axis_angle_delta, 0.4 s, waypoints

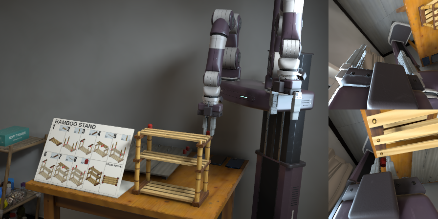R 284 27 283, 0 0 -100, 67 -74 0, 20. L 193 355 426, 1 1 -100, 1 -100 -1, 94. Base. Camera 1201 1410 695, -44 -87 -19, -89 44 5

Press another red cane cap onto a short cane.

right position: 0.1 -0.1 -0.6; rotation: -0.24 -0.97 -0.01 0.5; gripper: 4.1
left position: 0.0 0.0 0.0
base: 0.0 0.0 0.0
